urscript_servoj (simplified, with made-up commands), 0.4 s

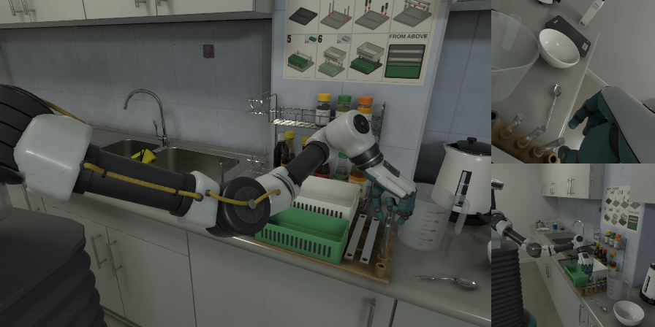R joints 42 43 56 -6 -92 71, 435 -699 996, 0 -3 -100, -17 -99 3, 14, tips 15 26 124, 15 68 126, 6 44 74, -10 40 66, -22 39 60. Torso joints 379. Base. Camera -233 -574 1376, 88 29 -38, 31 -95 -1
servoj([0.7288, 0.7556, 0.9797, -0.0968, -1.6062, 1.2448])
rq_move(217)
set_thumb([0.015, 0.026, 0.124])
set_index([0.015, 0.068, 0.126])
set_middle([0.006, 0.044, 0.074])
set_ring([-0.010, 0.040, 0.066])
set_little([-0.022, 0.039, 0.060])
set_torso([0.379])
set_base([0.000, 0.000, 0.0000])

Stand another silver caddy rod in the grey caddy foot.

servoj([0.6841, 0.7373, 0.9537, -0.0938, -1.5509, 1.2852])
rq_move(218)
set_index([0.015, 0.067, 0.126])
set_little([-0.021, 0.039, 0.060])
set_base([0.000, 0.000, 0.0002])
